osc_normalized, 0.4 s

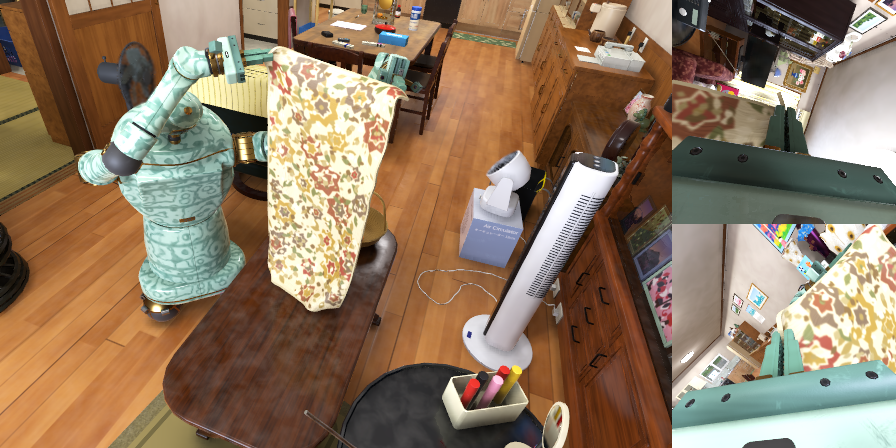R 423 257 1269, 12 99 12, 81 -2 -58, 3. L 671 524 1247, 93 -37 5, 0 15 99, 3. Camera 1501 -81 1598, -69 38 -62, 42 90 9

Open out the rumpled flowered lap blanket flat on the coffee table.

[-0.024, 0.024, 0.148, 0.075, 0.021, 0.049, 1.00, -0.029, 0.023, 0.152, -0.023, -0.049, 0.033, 1.00]
